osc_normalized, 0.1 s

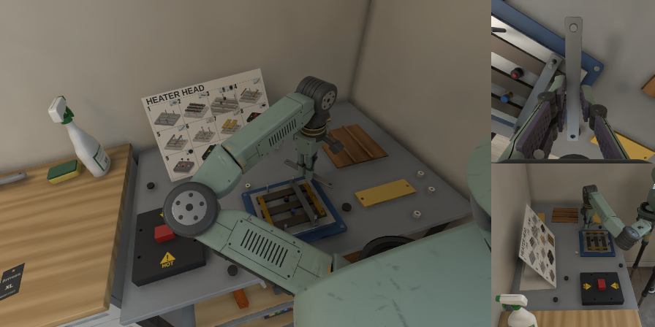R 600 -42 940, 1 -1 -100, 51 -86 1, 18. Base. Camera 160 205 1459, 71 -10 -69, -25 -96 -11

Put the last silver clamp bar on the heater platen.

[-0.065, 0.134, 0.024, 0.003, -0.001, -0.145, 0.84, 0.000, 0.000, 0.000]
